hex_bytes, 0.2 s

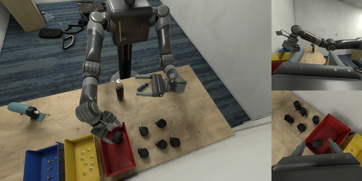R -62 636 109, 45 87 -23, -46 0 -89, 80. L 45 510 315, -100 -3 -5, -5 0 100, 86. Camera 841, 6 87 49, 100 -6 0

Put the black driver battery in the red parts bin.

8C57FC6A1800800800466800800800800800800381
